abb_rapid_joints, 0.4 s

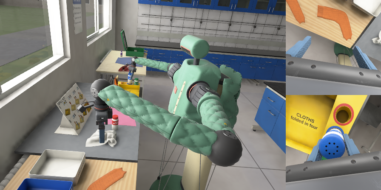R joints 125 114 -117 70 -90 83 -64, 334 -1082 155, 24 11 -96, 39 -92 -1, 51. L joints 109 71 -96 111 100 -99 41, 674 440 436, 0 0 -100, 0 -100 0, 110. Torso joints 762. Base. Camera 673 1207 978, -20 -89 -42, -98 19 8
T_ROB_R: MoveAbsJ [124.6,114.0,-117.4,70.0,-90.2,83.4,-64.5], vmax, fine, tool0;
T_ROB_R: g_MoveTo 50.7;
T_ROB_L: MoveAbsJ [109.2,70.6,-95.6,111.4,100.2,-98.9,41.4], vmax, fine, tool0;
T_ROB_L: g_MoveTo 110.0;
Set_torso [762.0];
Set_base [0.0,0.0,0.0];

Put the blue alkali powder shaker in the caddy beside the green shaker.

T_ROB_R: MoveAbsJ [124.5,114.1,-117.9,70.0,-89.9,82.9,-64.6], vmax, fine, tool0;
T_ROB_R: g_MoveTo 40.7;
